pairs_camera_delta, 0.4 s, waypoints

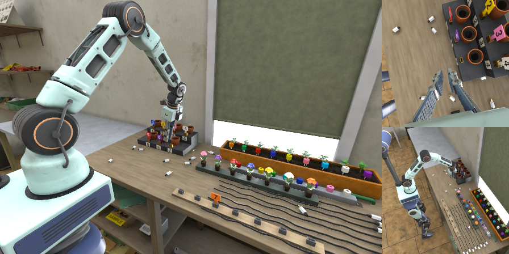R -124 53 965, -22 84 50, 49 -35 80, 16. Base. Camera 516, -1 -94 -35

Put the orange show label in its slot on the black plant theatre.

position x=+78 y=+46 z=-125 rotation rx=-1.3 ry=-0.3 rz=+0.3 | base forward=+0 left=+0 turn_left=+0.0
